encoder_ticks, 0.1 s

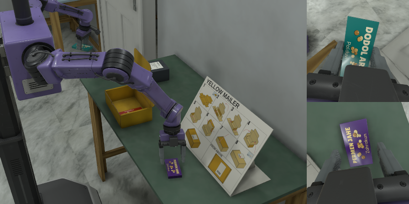R joints 111 41 17 86 -60 -53 149, 484 -441 44, -7 -24 -97, -97 26 1, 74. L joints 79 80 68 63 -69 -79 141, 377 692 68, -17 19 -97, 75 66 0, 54. Torso joints 788. Base. Camera 4 -1478 1091, 30 77 -56, 93 -37 -1
3307,2511,2239,3028,1367,1444,3749,74,2952,2955,2822,2770,1266,1147,3656,54,788,0,0,2048

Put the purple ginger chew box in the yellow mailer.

3254,2508,2245,2989,1356,1479,3728,74,2952,2955,2822,2771,1265,1147,3656,53,788,0,0,2048
